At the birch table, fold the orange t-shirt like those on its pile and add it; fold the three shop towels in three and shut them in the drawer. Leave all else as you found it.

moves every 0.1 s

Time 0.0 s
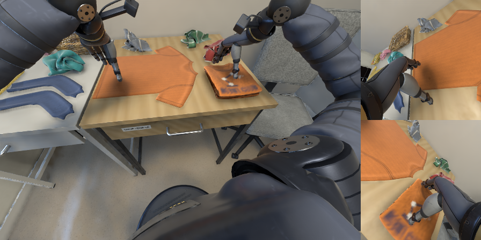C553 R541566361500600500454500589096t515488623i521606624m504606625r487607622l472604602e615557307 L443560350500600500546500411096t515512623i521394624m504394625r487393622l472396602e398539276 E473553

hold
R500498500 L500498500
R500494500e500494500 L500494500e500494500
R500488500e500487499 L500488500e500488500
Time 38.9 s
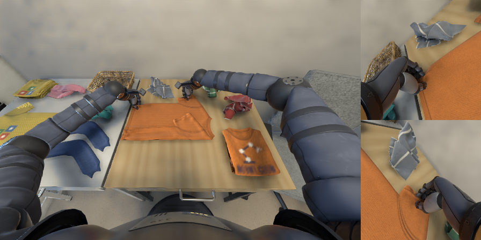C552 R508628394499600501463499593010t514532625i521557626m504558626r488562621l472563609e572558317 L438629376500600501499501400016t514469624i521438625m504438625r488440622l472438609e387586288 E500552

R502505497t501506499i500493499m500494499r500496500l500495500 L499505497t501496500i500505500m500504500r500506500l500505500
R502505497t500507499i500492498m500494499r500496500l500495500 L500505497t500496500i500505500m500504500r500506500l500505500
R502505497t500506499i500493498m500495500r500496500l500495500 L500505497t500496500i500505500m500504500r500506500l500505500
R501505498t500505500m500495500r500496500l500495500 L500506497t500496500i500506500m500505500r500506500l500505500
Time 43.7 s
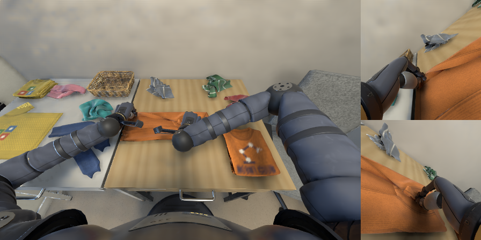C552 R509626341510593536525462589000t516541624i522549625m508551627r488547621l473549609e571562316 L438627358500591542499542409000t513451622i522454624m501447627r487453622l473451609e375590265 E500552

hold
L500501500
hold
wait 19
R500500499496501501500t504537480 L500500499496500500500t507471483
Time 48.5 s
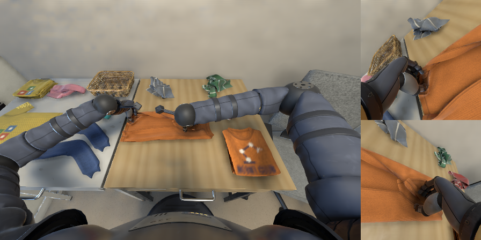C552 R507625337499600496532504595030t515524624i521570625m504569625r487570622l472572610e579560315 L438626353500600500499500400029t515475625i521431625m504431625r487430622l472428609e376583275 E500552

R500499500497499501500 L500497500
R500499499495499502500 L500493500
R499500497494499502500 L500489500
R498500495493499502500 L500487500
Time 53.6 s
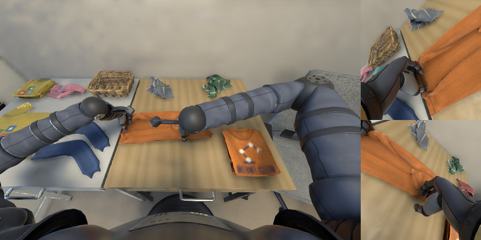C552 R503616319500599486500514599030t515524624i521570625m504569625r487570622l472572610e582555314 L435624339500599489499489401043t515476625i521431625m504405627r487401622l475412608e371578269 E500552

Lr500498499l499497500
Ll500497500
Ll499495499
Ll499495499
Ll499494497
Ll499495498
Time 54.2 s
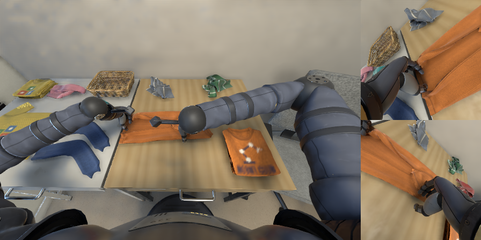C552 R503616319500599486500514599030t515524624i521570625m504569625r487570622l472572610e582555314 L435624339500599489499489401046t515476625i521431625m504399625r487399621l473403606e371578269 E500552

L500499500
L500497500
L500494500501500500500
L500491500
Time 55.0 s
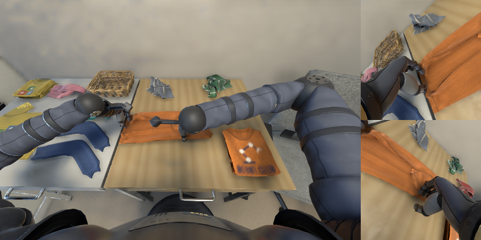C552 R503616319500599486500514599030t515524624i521570625m504569625r487570622l472572610e582555314 L434619339500600492499492400046t515476625i521431625m504399625r487399621l472400605e371577269 E500552

L500491501
L500493500501500500500
L500496500
L500498500
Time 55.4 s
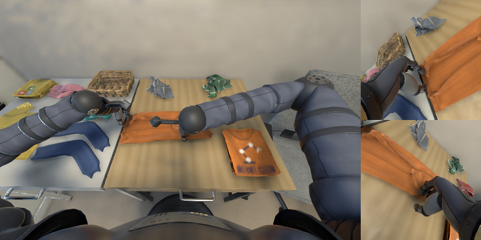C552 R503616319500599486500514599030t515524624i521570625m504569625r487570622l472572610e582555314 L434616339500600493499493400046t515476625i521431625m504399625r487399621l472400605e370576269 E500552

hold
hold
R501500500500498500500 L502500503m500504500r500505500l500504502
R502499500501496500500 L503500506499501500500m500512500r500513500l500510504
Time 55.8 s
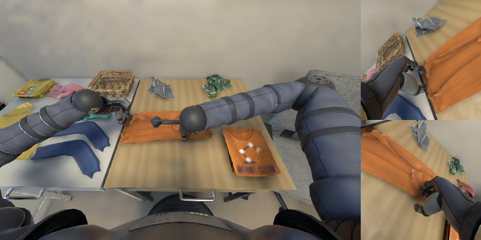C552 R503616319500599486498514599030t515524624i521570625m504569625r487570622l472572610e583555314 L435615341500600493499493400044t515476625i521431625m504401625r487402621l472403606e371576270 E500552

R505499501501494500500 L505501510498501501500m500512500r500513500l500510504
R506499501501493500500 L506501513497500501500m500512500r500513500l500509502
R507499501501492500500 L507501514497500500500m500512500r500513500l500513501
R507499501501490500500 L506503514497500500500m500512500r500512500l500512500
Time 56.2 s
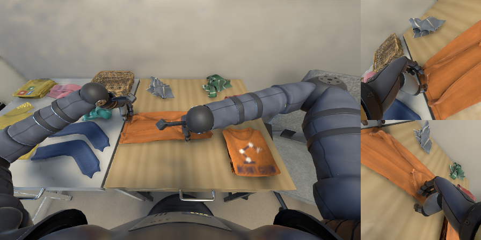C552 R506615319502599488487512598030t515524624i521570625m504569625r487570622l472572610e587554312 L437616346500599488499488401036t515475625i521431625m504418625r487420621l472419610e375578275 E500552

R508498501501489500500 L505504513497500500500m500512500r500512500l500511500
R509498501501487501500 L505505512496500500500t500498499i500501500m500500499r500507500l500507500
R510498501501486501500e521493489 L504506508496500500500t501489497i500505499m500500499r500505500
R511498501502486501500 L502508505497500500500t500501500i501500500m500502500
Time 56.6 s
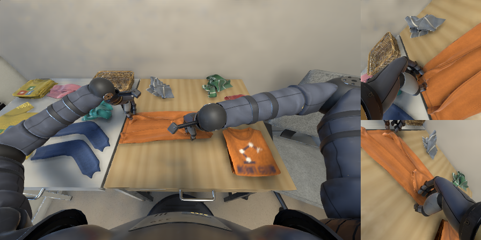C552 R510614320503600491467510594030t515524624i521570625m504569625r487570622l472572610e596552308 L439618350500598482499482402026t515470623i521434625m504423625r487429621l472428609e379580281 E500552

R510498501502485501500 L500511503t501496499i500502499
R510498501501485500500 L500513501499500500500t501491498i500505499m500506500
R510498502501486500500 L500513501498500500500t500504501i500498501m500505500
R510499502501486501500 L500510501i500496501m500503500
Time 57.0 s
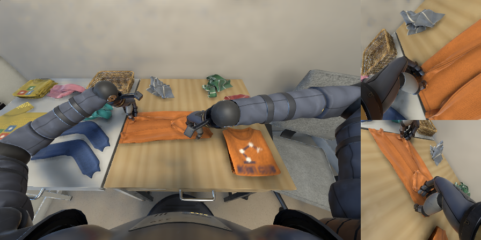C552 R514613321504600494447508584030t515524624i521570625m504569625r487570622l472572610e605551302 L439624351500598480499480402022t516469623i521434625m504430625r487430621l472428609e380582282 E500552

R511499502501485502500 L500506497
R511498502501485502500 L500502493
R510498501501486501500 L500501489
R509499501501487501500 L499500486e494495493
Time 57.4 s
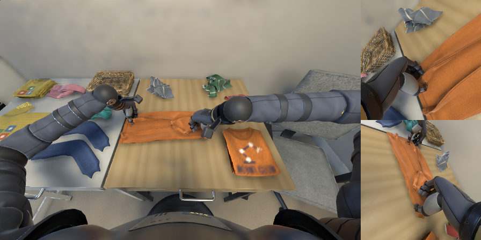C552 R519613322503600496429505570030t515524624i521570625m504569625r487570622l472572610e613550295 L439625347500598480499480402030t515475625i521431625m504430625r487430621l472428609e379583280 E500552

R509500502501487501500 L499500485
R509500501501487501500 L500500485
R509500501501487501500 L500500485
R509500502501487501500 L499500485
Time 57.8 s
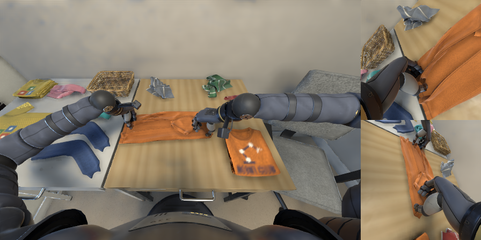C552 R523613322502600498416503554030t515524624i521570625m504569625r487570622l472572610e618549290 L439625341500598480499480402030t515475625i521431625m504430625r487430621l472428609e376581276 E500552

R508500503501487501500e507494492 L500500485
R508500503501487501500 L500500486
R508500502500486501500 L500500487
R508501502500485501500 L499499488
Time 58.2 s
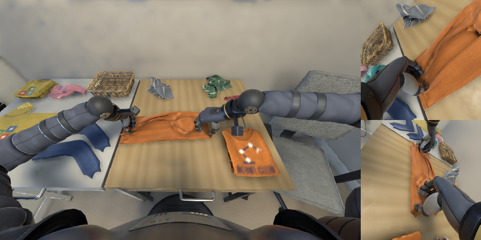C552 R526614324501600499407501535030t515524624i521570625m504569625r487570622l472572610e620549286 L439626335500598480499480402030t515475625i521431625m504430625r487430621l472428609e374581272 E500552

R506500503500485501500 L499495489
R505500503500486501500 L501492491501500500500
R504500502500488500500 L501489494
R504501502500490500500 L500486495501500500500
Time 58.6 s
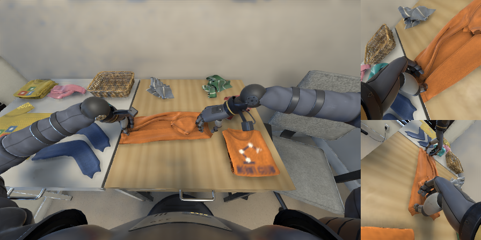C552 R528614325500600500401500516030t515524624i521570625m504569625r487570622l472572610e621550286 L439622331500598481499481402030t515475625i521431625m504430625r487430621l472428609e372579270 E500552

R503501502500491500500 L500485496501500500500
R502501501500492499500 L501486498
R501500501500494500500 L501488499501500500500
R501500500500496500500 L501492499
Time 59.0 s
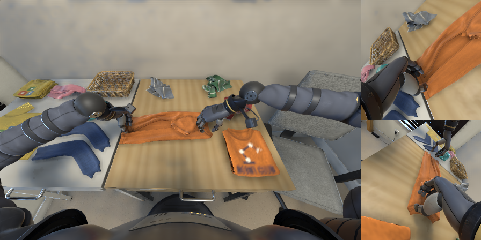C552 R529614325500600500400500505030t515524624i521570625m504569625r487570622l472572610e620551287 L439616330500599483499483401030t515475625i521431625m504430625r487430621l472428609e372577270 E500552

R501500500 L500496500
L500498500
hold
hold
L502498505501503500500
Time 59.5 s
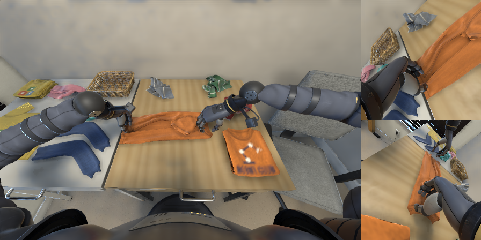C552 R529614325500600500400500505030t515524624i521570625m504569625r487570622l472572610e620551287 L439616330500599483499483401030t515475625i521431625m504430625r487430621l472428609e371577271 E500552

R500501500 L506496510501507500500
L511495515502510500500
L515494518503513499500
R500501501 L519493519503514499500
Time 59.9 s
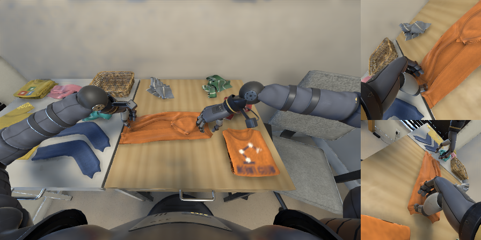C552 R529615325500600500400500505030t515524624i521570625m504569625r487570622l472572610e620551287 L444613336498599486484486402030t515475625i521431625m504430625r487430621l472428609e374578275 E500552

L521494518503514499500
R501502500 L524496517503515499500
R501502500 L525497517503515499500
R501501500500499500500 L525498515502514499500
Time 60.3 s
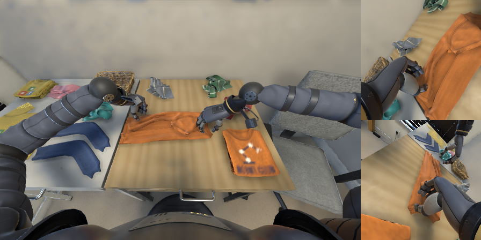C552 R529615326500600500400500505030t515524624i521570625m504569625r487570622l472572610e620552287 L454611345496599491462490408030t515475625i521431625m504430625r487430621l472428609e381580284 E500552

R500501500 L525499514502514499500
R500501501 L526500513503514499500
R500502501500499500500 L528500513502514498500
L530500513502514498500
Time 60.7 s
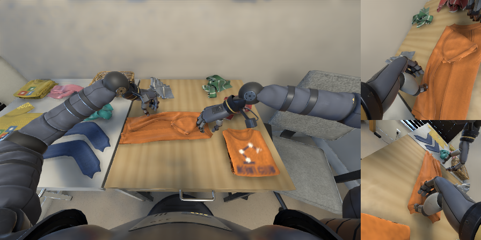C552 R530616326500600500400500503030t515524624i521570625m504569625r487570622l472572610e620552287 L466611351496600494443493418030t515475625i521431625m504430625r487430621l472428609e389582291 E500552

R501501500 L532500512502514498500
R501502500500499500500 L533499511502515498500e521500519
R501502500e500500501 L534499510502515499500
R500501501500499500500e499497501 L534499509502514498500
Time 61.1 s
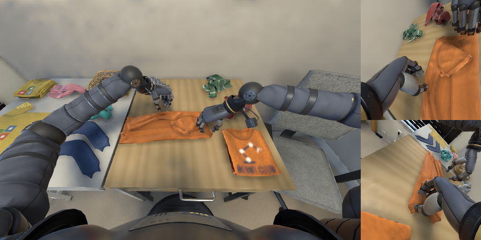C552 R530616326500600500400500502030t515524624i521570625m504569625r487570622l472572610e619552287 L481610356497600497425496434030t515475625i521431625m504430625r487430621l472428609e399582300 E500552

R500501501 L534500507502514498500
R500502501 L533500505502514498500
R501502501500499500500 L534500503501513499500
R501502501 L537502501501512499500
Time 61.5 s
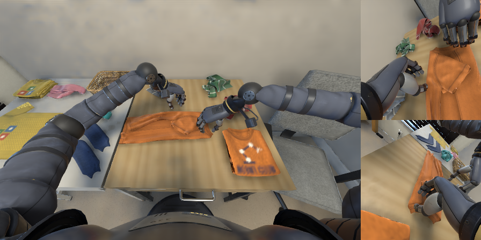C552 R530617326500600500400500501030t515524624i521570625m504569625r487570622l472572610e619552288 L496611359499600500413499451030t515475625i521431625m504430625r487430621l472428609e411582306 E500552

R500503500 L540503500500511499500
R500503500 L541505500500510500500
R500503501 L541506500501510500500
R500503501 L540508499501510500500
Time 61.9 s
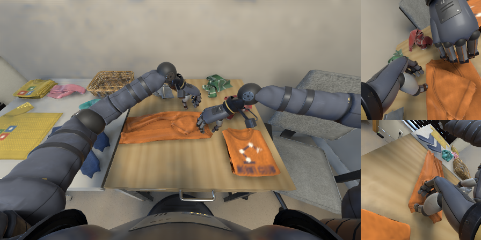C552 R530618327500600500400500500030t515524624i521570625m504569625r487570622l472572610e619553288 L514613359500600500406500466030t515475625i521431625m504430625r487430621l472428609e426583311 E500552

R500504500 L538510499500511500500
R500507500 L530514500500511499500
R500510501 L520518500500509499500
R500512500 L510521500500505500500
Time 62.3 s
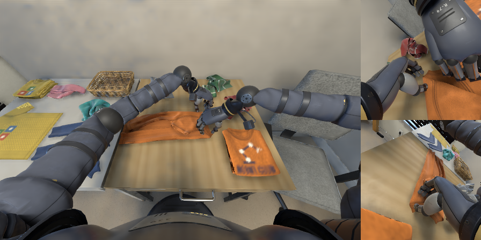C552 R530621327500600500400500500030t515524624i521570625m504569625r487570622l472572610e618554289 L528619359500600500402500482030t515475625i521431625m504430625r487430621l472428609e439583313 E500552

R500512500 L504520500501502500500
R500507500 L501512499
L500503499
hold
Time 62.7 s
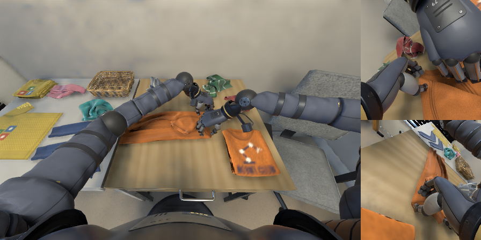C552 R530625327500600500400500500030t515524624i521570625m504569625r487570622l472572610e618556289 L529625359500600500401500484030t515475625i521431625m504430625r487430621l472428609e441586312 E500552

hold
L499500500
R499503500 L499504500
R498505500 L498508500
R498505500 L498509500
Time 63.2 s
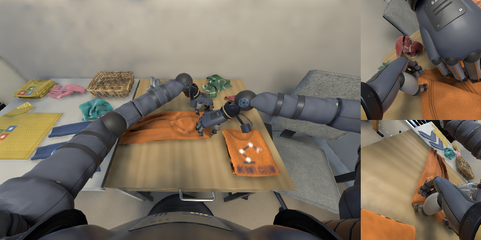C552 R530626327500600500400500500030t515524624i521570625m504569625r487570622l472572610e618556289 L528626359500600500401500484030t515475625i521431625m504430625r487430621l472428609e441587311 E500552

R498504500 L498509500
L499507499
R500502500 L499505499t500501500
R500503500 L499505500
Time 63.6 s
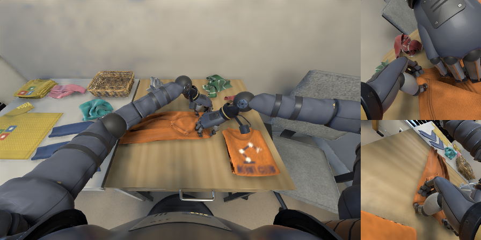C552 R529627327500600500400500500030t515524624i521570625m504569625r487570622l472572610e618557290 L528628359500600501401500484029t514475624i521431625m504430625r487430621l472428609e441588311 E500552

R500503500
R500503501 Lt501502500
R500504501 L499504500
hold
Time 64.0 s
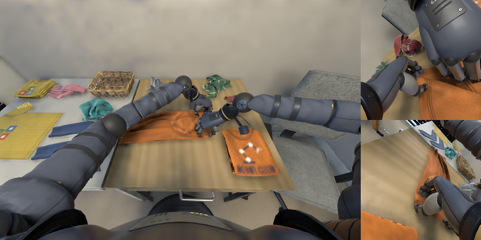C552 R529628327500600500400500500030t515524624i521569625m504569625r487570622l472572610e617558290 L528628359500600501401500484029t514475624i521431625m504430625r487430621l472428609e441588311 E500552

Lt502502501
R501503500 Lt502503501
Rm500501501
Rm500502501
hold
Rt500504500i500497500m500497500r500496500l500496500 Lt501499501i500504500m500504500r500504500l500504500
R499503500t500505500i500496500m500495500r500495500l500495500 L498504500t501497500i500505500r500505500l500505500
R498503500t500505500r500495500l500495500 L497504500t501496500i500505500m500505500r500505500l500505500
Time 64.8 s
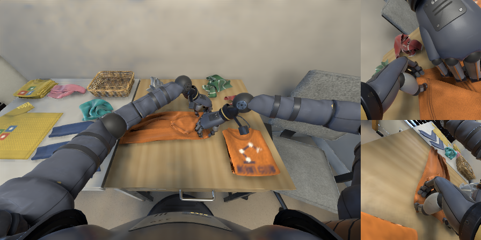C552 R529628327499600500400499500023t515528624i521567625m504566625r487566622l472568610e617558290 L528628359500600501401500484024t515473624i521435625m504434625r487434621l472432610e440588311 E500552

R498503501t500505500i500496500m500495500r500495500l500494500 L496504500t500496500i500505500m500505500r500505500l501506500
R498503501t500504500i500496500m500495500r500495500l500494500 L496504499i500505500m500505500r500505500l501506500
R497503500t500504500r500495500l500494500 L496504499t500497500i500505500m500505500r500505500l500506500
R497504500t500504500i500497500m500496500r500495500l500494500 L497504500t501497501i500506500m500505500r500505500l500506500
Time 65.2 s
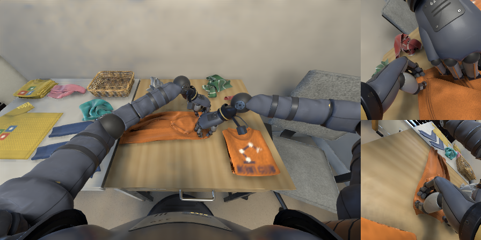C552 R527628327500600500400500500013t515532625i521561625m504560625r487560622l472561610e616558291 L526628358500600501401500484013t514467624i521439626m504440625r487440621l472439610e439588311 E500552

R498504501t500505500i500497501m500496501r500495500l500494500 L496504500i500506500m500505500r500505500l500506500
R498503501t500505500i500498501m500496501r500495500l500494500 L496504500t501497500i500507499m500505500r500505500l500506500
R497504500t500506500i500497501m500496501r500494500l501494499 L496505500t500496500i500508499m500505500r500505500l500506500
R497504500t500506500i500496500m500495500r500494500l501494499 L496505500t500496500i500508499m500505500r500505500l500506500
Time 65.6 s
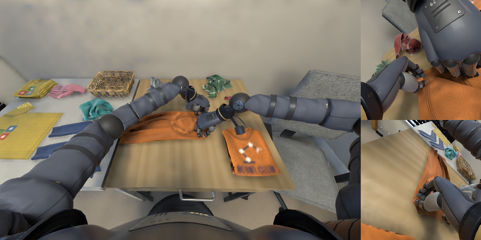C552 R526628328500600500400500500004t515536625i521556625m504554625r487554622l472553609e616558292 L525628358500600501401500484004t514464624i521444626m504445626r487446622l472447610e438588311 E500552

Rt500507499i500496500m500495500r500494500l500495500 Lt500496500i500508499m500506500r500505500l500505500
Rt500509499i500495500m500495500r500494500l500497500 Lt501495500i499503499m500506499r500505500
Rm500495500 Lt501494500m500507499r500504500
Rt501504499i500494500m500495500 L498505500t502485495i499512496m501506497
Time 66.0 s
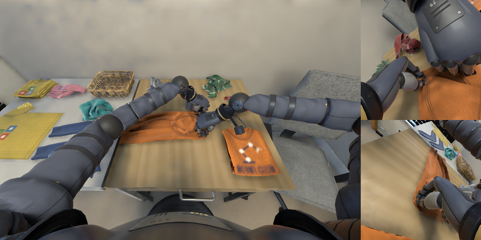C552 R525628328500600500400500500000t514538626i521553626m504550626r487547622l472549609e615558293 L525628358500600501401500484000t514463626i521448626m503448627r487452622l472451610e437589311 E500552

R501504501 L498505501t504470487i498519492m501511494
Rt503521493i500491496m500495497 Lt506459478i497525488m502514492
Rt504536486i499485493m501492495 Li496524488
Rt506546477i498481490m501490494 L499504500
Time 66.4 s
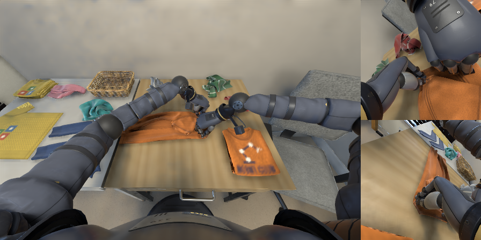C552 R526628328500600500400500500000t514539626i524547625m504549626r487547622l472549609e615558292 L525628358500600501401500484000t514459624i522449626m501450626r487453621l472451610e437589311 E500552

Rm501488494
Rt506543477
Ri497481490
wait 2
Rt507542478
R500503499
R499500499 L498500501
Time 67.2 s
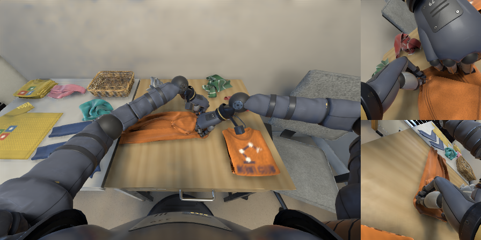C552 R526628328500600500400500500000t514541625i521549625m505550626r487547622l472549609e615558292 L524628358500600501401500484000t514459624i522448626m502450626r487453621l472451610e437589310 E500552

R498496500 L497496500
R496490500 L496490500
R494484499500501499500 L495484500500501499500
R494482499 L494482499
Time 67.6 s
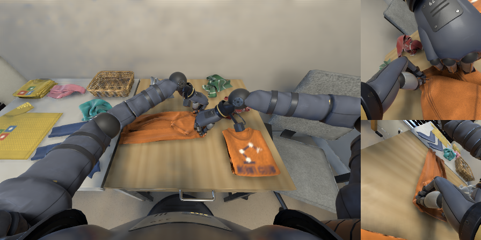C552 R524623327501600500400501501000t514542625i521549625m505551626r487547622l472549609e615556293 L522623358501600501401501484000t514459624i522448626m502450626r487453622l472451610e435587311 E500552

R494483499500500499500 L494482499499501499500
R494483500 L495483500
R495483500 L495483500500501500500
R495483500500500499500 L495483499500501500500
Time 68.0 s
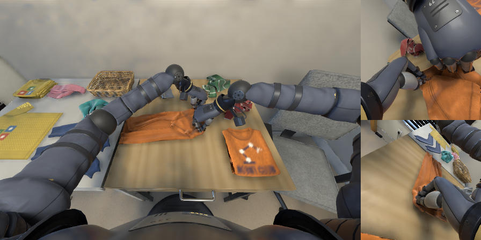C552 R521615327502600500400502501000t514542625i521550625m505551626r487547622l472549609e614552294 L520615358501600500401501486000t514459624i522448626m502450626r487453622l472451610e433584312 E500552

R494484499 L495484499500501499500
R495487499e498490502 L495487500
R497491500 L496491500
R498495500500501500500 L499495500
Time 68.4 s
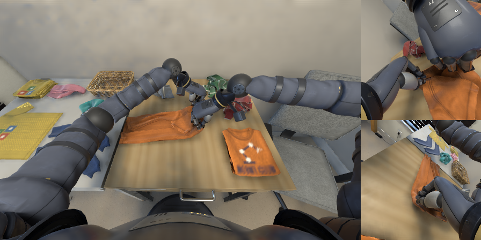C552 R520610327503600500400503501000t514542625i521550625m505551626r487547622l472549609e613549295 L518610357502600500401502486000t514459624i522448626m502450626r487453622l472451610e431582312 E500552

hold
hold
hold
R496495500500500499500 L496494499500501500500
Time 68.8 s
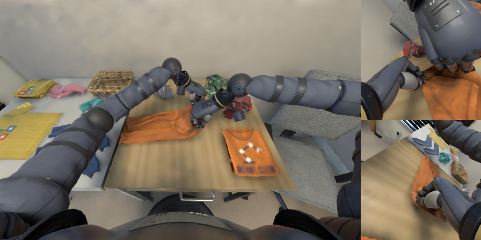C552 R519610327503600500400503502000t514542625i521550625m505551626r487547622l472549609e612548295 L518610357502600500401502487000t514459624i522448626m502450626r487453622l472451610e431582312 E500552

R491488500 L491487499
R485481499500500499500 L484481499500501499500
R479478499 L479478498500501499500
R475477499500500499500 L477477498500502499500
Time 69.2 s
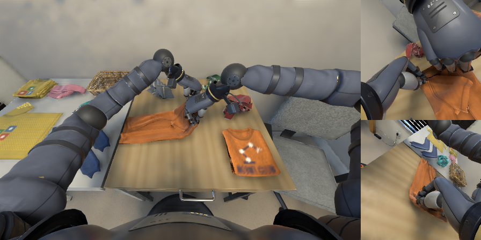C552 R512601327504600500400504502000t514542625i521550625m505551626r487547622l472549609e608545299 L511601357503600500401503488000t514459624i522448626m502450626r487453622l472451610e426579312 E500552

R474479498500500498500 L475478499500502499500
R473482498e476482514 L473482498500502499500
R471485498500500499500e474484514 L472485498500502499500
R469487498500500499500 L471487498
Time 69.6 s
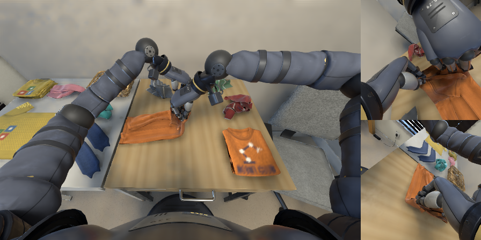C552 R499593326507600500400507502000t514542625i521550625m505551626r487547622l472549609e598537305 L499593356505600501401505491000t514459624i522448626m502450626r487453622l472451610e417577311 E500552

R469489498500500499500 L470489498500501499500e478494494
R469491498 L469491498500502499500
R468492498500501499500 L469492498
R468495498 L469495498499501499500
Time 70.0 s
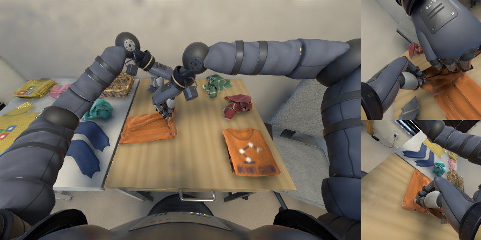C552 R485589325509600499400509502000t514542625i521550625m505551626r487547622l472549609e585534311 L485589355506600501400506493000t514459624i522448626m502450626r487453622l472451610e408575307 E500552

R467497498500500499500e468492509 L468497498499501499500
R467500498e466493508 L468501498500502499500
R467503497501500499500 L468503498
R468505497 L469505498500501499500
